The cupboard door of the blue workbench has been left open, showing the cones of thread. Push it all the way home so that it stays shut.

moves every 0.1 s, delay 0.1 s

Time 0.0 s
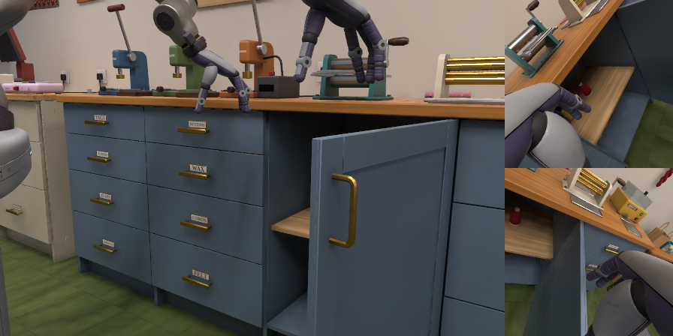C510 R535494429501600500593499537106t516488636i528615637m505616638r482616634 L482513522501600500407501463106t517512636i528385637m506384638r482384634

hold
R501500496501499500500
R504501490502497499500 L499499500
R507503481504495498500 L498497500
R508506473506493497500 L497495500
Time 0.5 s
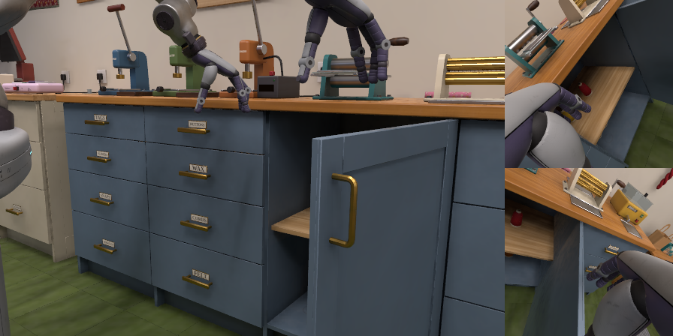C510 R536494426502600502592498539106t516488636i528615637m505616638r482616634 L482512522501600500407501463106t517512636i528385637m505384638r482384634

R509509467508491497500 L495494500
R509511467510489497500 L494494500500500499500
R508513467511489497500 L494493501
R506515465512489496500 L494492500501499499500
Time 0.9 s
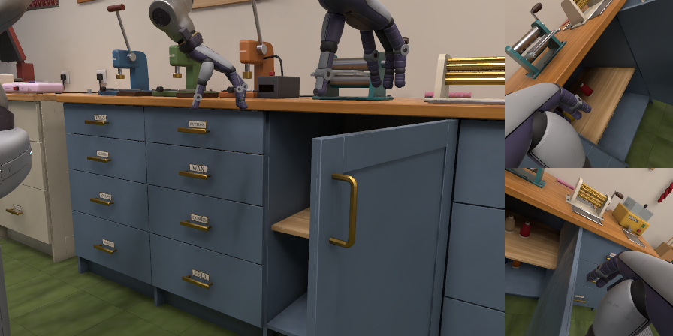C510 R540498413505599515585488552106t516488636i528615637m506616638r482616634 L480510522502600500407502463106t517512636i528385637m506384638r482384634

R504521467511488497500 L494492500
R504530466510487497500 L494492500
R503539470508486498500 L493493501500500500500
R502546476506486499500 L493492500500500499500
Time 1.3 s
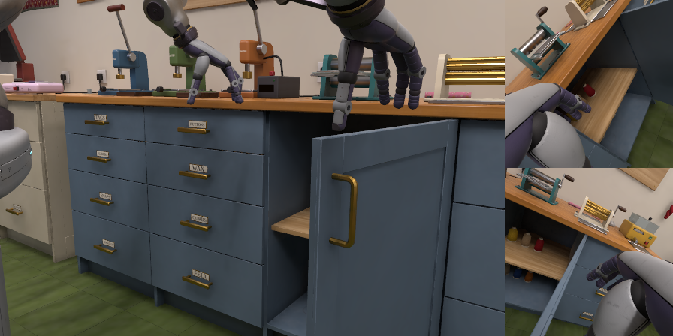C510 R542509399506595530573475564106t516488636i528615637m506616638r482616634 L477506522502600501407503462106t517512636i528385637m505384638r482384634

R502548485504486501500 L494494500
R503544493503488501500 L496495500
R503535499502491501500 L497496500
R502524501501494500500 L497497500
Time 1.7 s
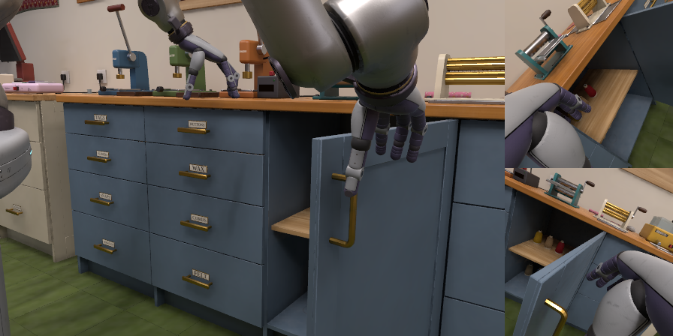C510 R542528394498593536559472575106t516488636i528615637m506616638r482616634 L475503522503600501407504462106t517512636i528385637m506384638r482384634

R501513501
R501504501
R501501501500500500500
R500500500
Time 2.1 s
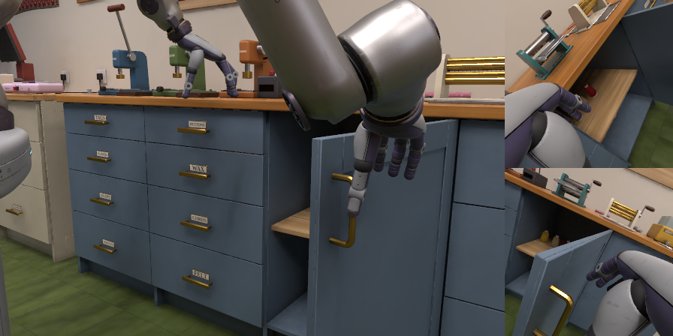C510 R543533394497593536556472578106t516488636i528615637m505616638r482616634 L474503522503600501407503462106t517512636i528385637m506384638r482384634

hold
R498500501
R495500505
R491500509501499501500
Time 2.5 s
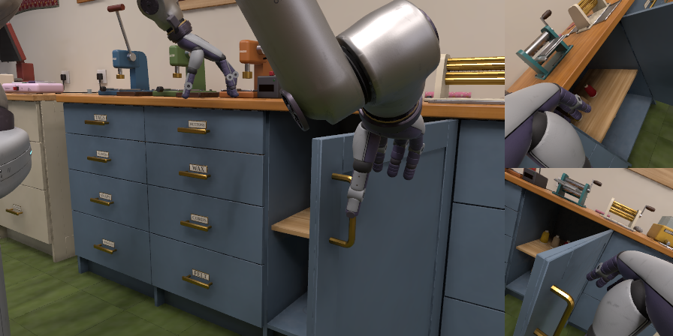C510 R542533395497593536556472578106t516488636i528615637m506616638r482616634 L474503522503600501407503462106t517512636i528385637m505384638r482384634

R487501512501498501500
R482501515501497501500
R477501519501497501500
R473501525502496502500
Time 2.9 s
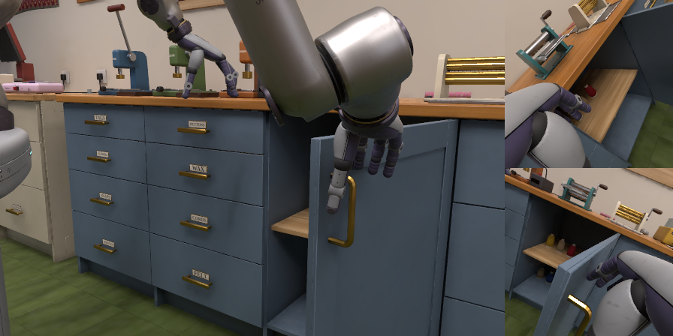C510 R535534400495592538554471579106t516488636i528615637m506616638r482616634 L474503522503600501407503462106t517512636i528385637m505384638r482384634

R470502530502496502500
R470501535502496501500
R471501540502495501500
R473502544503495501500
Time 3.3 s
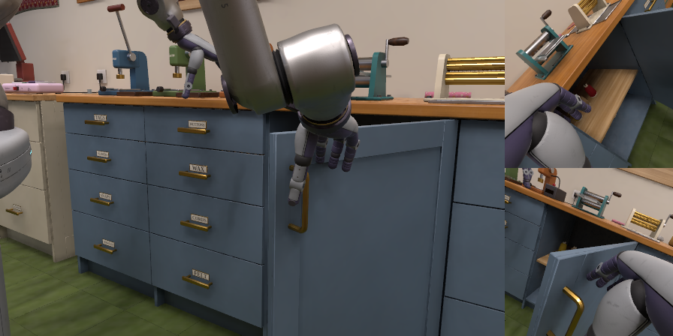C510 R521534417490591541550469581106t516488636i528615637m506616638r482616634 L474503522503600501407503462106t517512636i528385637m506384638r482384634

R476502546503496500500
R478501548503497500500
R480501549504497500500
R481502548504497499500
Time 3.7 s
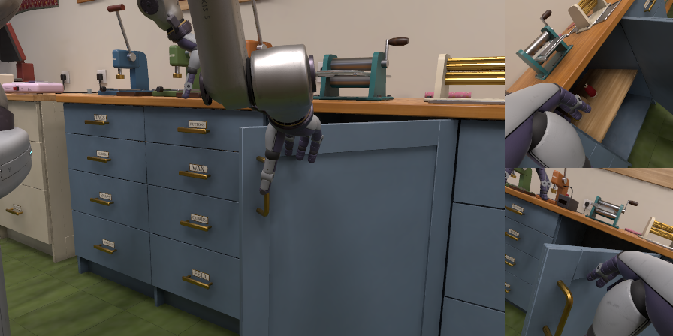C510 R512535435488589544546466582106t516488636i528615637m505616638r482616634 L474503522503600501407503462106t517512636i528385637m505384638r482384634

R483502548503498499500
R486503549503499499500
R488503551503499498500
R491502551503500497500
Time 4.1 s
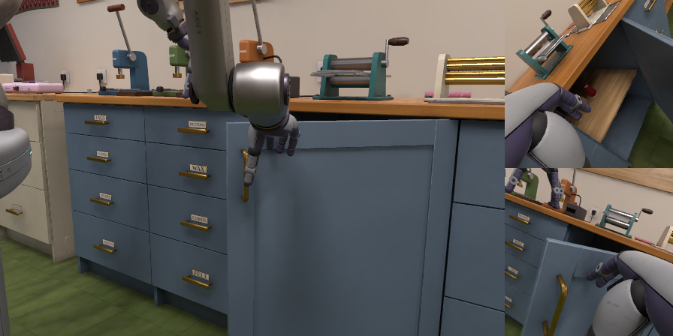C510 R505536459488587548543460581106t516488636i528615637m505616638r482616634 L474503522503600501407503462106t517512636i528385637m505384638r482384634

R494502551504501497500
R497503552504502496500
R500503551503503496500
R501503553503503496500
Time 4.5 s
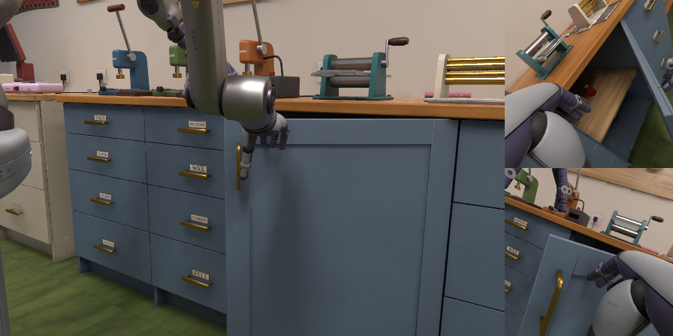C510 R503537479493585553542455579106t516488636i528615637m505616638r482616634 L474503522503600501407503462106t517512636i528385637m505384638r482384634

R503503551503503495500
R504503553503504495500
R506502553503505495500
R509502550503505495500
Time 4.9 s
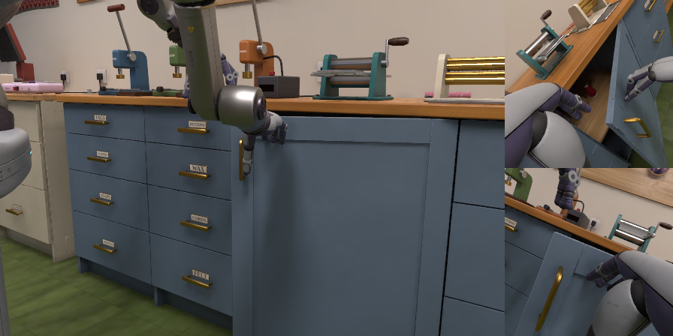C510 R505538502500583556543449574106t516488636i528615637m506616638r482616634 L474503523503600501407503462106t517512636i528385637m506384638r482384634

R512503549503506494500
R515504544503506494500
R517505542502506495500
R518504537502506495500
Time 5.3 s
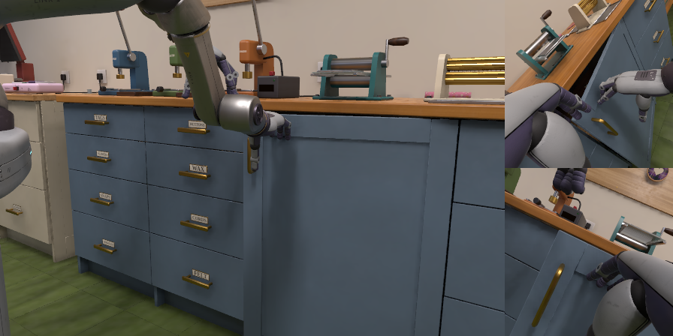C510 R510539523510580559545443569106t516488636i528615637m506616638r482616634 L474503523503600501407503462106t517512636i528385637m506384638r482384634

R517504534502506495500
R515503528502505495500
R513502524503505496500
R510501519503504497500
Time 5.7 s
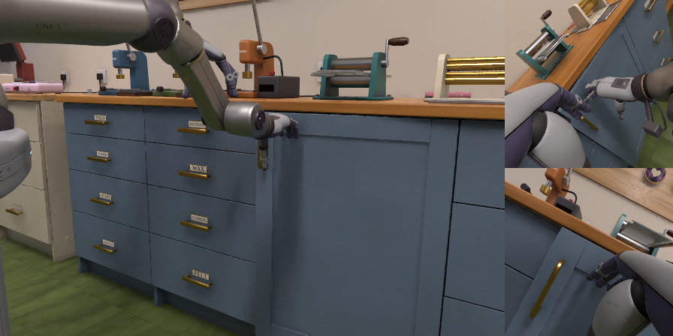C510 R517541537519577560546439564106t516488636i528615637m505616638r482616634 L474503522503600501407503462106t517512636i528385637m506384638r482384634

R508501514502504497500
R506499509
R503499507501502499500
R502499504
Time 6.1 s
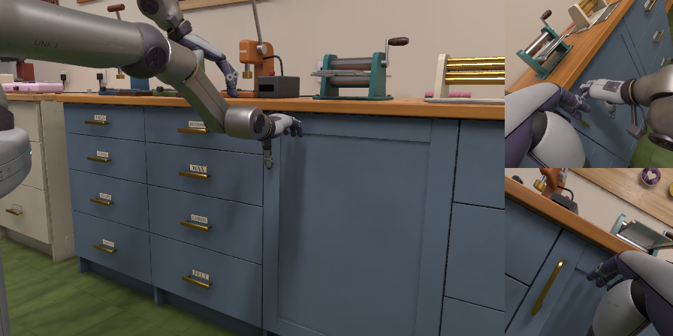C510 R520541542524575561547436561106t516488636i528615637m505616638r482616634 L474503522503600501407503462106t517512636i528385637m505384638r482384634

hold
hold
hold
R501500500
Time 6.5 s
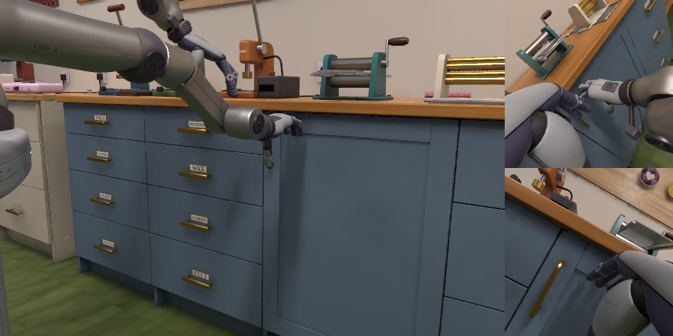C510 R520541543524575561547435560106t516488636i528615637m506616638r482616634 L474503522503600501407503462106t517512636i528385637m505384638r482384634

R502500502
R503501504
R503501505
R504500505
